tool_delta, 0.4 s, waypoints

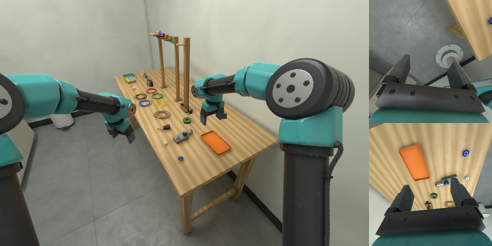R 134 462 624, 1 100 6, -89 3 -45, 82. L -289 501 535, 3 100 9, 93 0 -36, 84. Camera 714, 0 62 79, 100 0 0

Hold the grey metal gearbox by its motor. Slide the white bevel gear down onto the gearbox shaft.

R459497531500492455495 L550514525494511551495
